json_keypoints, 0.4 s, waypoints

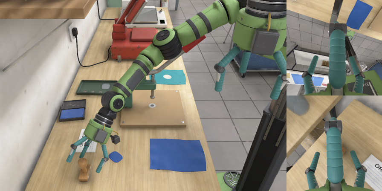R 696 -367 57, 72 11 -68, 36 -90 24, 102. L 486 -6 431, 0 0 -100, 0 -100 0, 102. Camera 914 136 694, -58 -58 -58, -71 71 0
{"right": {"points": [609.5, -379.7, 139.4, 674.3, -311.8, 42.9, 717.7, -422.1, 71.6]}, "left": {"points": [486.2, -6.2, 550.9, 486.3, -67.3, 430.9, 486.3, 54.7, 430.9]}}

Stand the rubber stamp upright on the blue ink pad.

{"right": {"points": [609.5, -379.4, 138.9, 683.8, -335.4, 48.6, 708.4, -398.1, 65.0]}, "left": {"points": [486.2, -6.3, 550.9, 486.3, -67.3, 430.9, 486.2, 54.7, 430.8]}}
